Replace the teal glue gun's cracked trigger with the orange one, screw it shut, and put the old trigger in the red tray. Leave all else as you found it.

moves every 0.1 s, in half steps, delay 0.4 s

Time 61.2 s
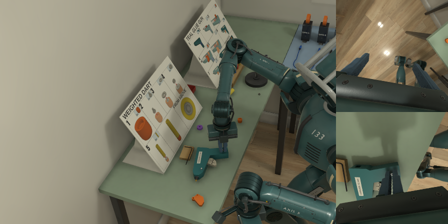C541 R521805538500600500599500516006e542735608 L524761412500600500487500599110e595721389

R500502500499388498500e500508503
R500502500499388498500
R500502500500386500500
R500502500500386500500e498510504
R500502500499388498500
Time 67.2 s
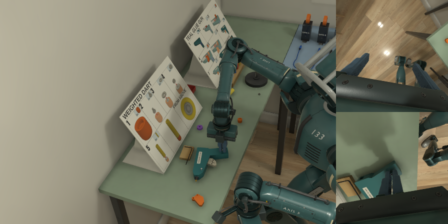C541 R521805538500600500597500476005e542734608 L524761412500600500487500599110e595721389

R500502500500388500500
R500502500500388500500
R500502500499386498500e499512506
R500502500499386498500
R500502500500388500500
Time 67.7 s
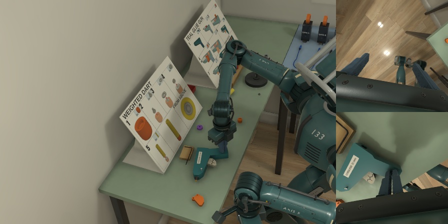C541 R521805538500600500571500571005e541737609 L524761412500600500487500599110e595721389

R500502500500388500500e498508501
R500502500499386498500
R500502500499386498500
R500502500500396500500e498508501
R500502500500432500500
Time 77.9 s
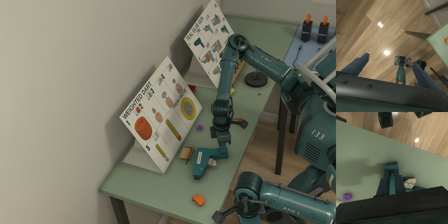C541 R521804538500600499500499400013e543729606 L524761413500600500487500599110e595721389

R500500500500512500500
hold
R500500500500500500487
hold
hold
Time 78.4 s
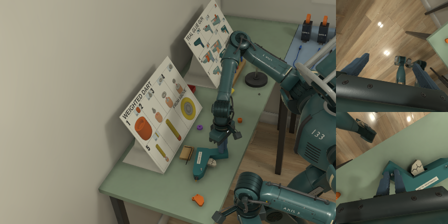C541 R521805538500600499435499424013e544724605 L524761412500600500487500599110e595721389

hold
R500500500500476500500
R500500500500432500500
R500500500500400500500
R500500500500388500500
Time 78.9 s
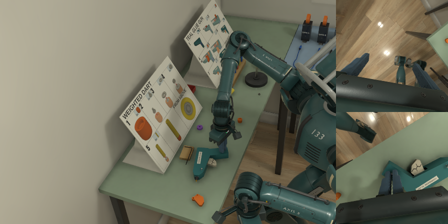C541 R521805538500600499435499424006e544724605 L524761412500600500487500599110e595721389

R500500500500388500500e497514505
R500500500500388500500
R500500500499388498500
R500500500499388498500
R500500500500388500500e497512503
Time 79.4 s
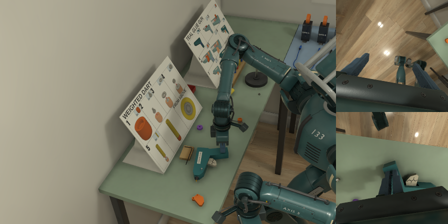C541 R521805538500600499501499400006e543728606 L524761412500600500487500599110e595721389

R500500500500388500500
R500500500500386500500
R500500500499386498500e498514504
R500500500499388498500
R500500500500388500500
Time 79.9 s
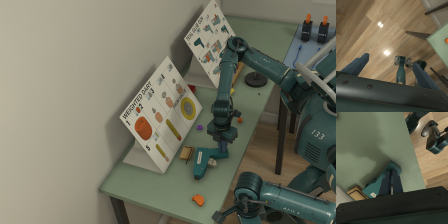C541 R521805538500600500586500448006e542732608 L524761412500600500487500599110e595721389

R500500500500386500500e497510503
R502500499499388498500
R502500499499388498500
R500500500500388500500e497510500
R500500500500388500500
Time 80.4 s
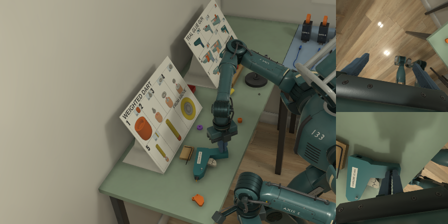C541 R521805538500600500589500547006e542736609 L524761412500600500487500599110e595721390

R500500500499388498500
R500502500499386498500e498510501
R497502500500388500500
R500500500500386500500
R500500500500386500500e498508501
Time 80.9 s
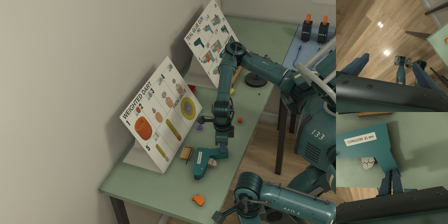C541 R521805538500600500507500600006e541739609 L524761412500600500487500599110e595721389

R500500500500412500500
R500500500500456500500
hold
hold
hold
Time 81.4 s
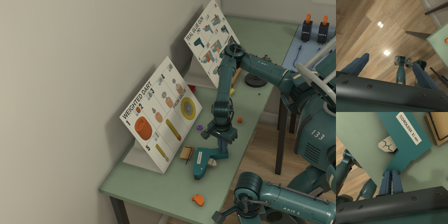C541 R521805538500600500419500559006e540742610 L524761412500600500487500599110e595721389

R500500500500500500510
R500500500500500500509
hold
hold
R500494500
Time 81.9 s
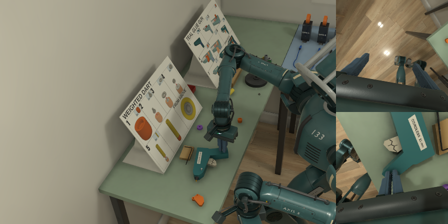C541 R521805538500600500413500550006e540742610 L524761412500600500487500599110e595721389

R500480500
R494476499500520500532
R486486498500556500500
R479498499500584500500e499490496
R477500500500592500500e499486493
R477500500501592502500
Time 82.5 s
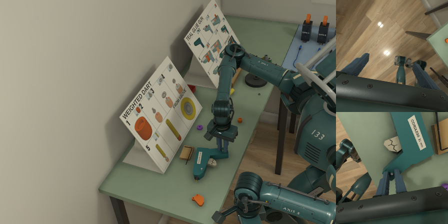C541 R521803538500600500413500549015e540741610 L524761412500600500487500599110e595721389

R477500500501592502500
R482500499500572503500
R493500501498538501500
R498500501
hold
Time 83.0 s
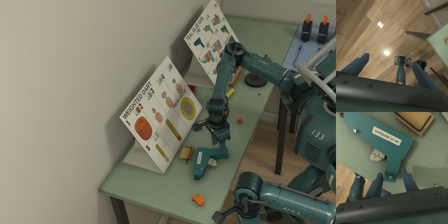C541 R516801538500600500464500593047e540739608 L524761412500600500487500599110e595721389

hold
R500512500
R500524500
R503530500
R502528499
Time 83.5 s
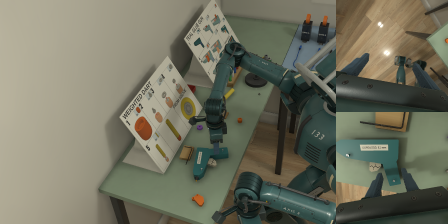C541 R514801538500600499497501600047e540739608 L524761412500600500487500599110e595721389

R500518500
hold
hold
R500500500502500499460
R500500500502500499460
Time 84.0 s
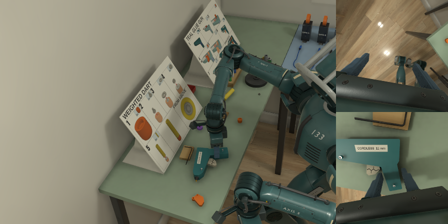C541 R514807538499600499497501600047e539741608 L524761412500600500487500599110e595721389

R500500500500500500460
R500500500500500500490
R500500500500500500490
R500500500500500500490
hold
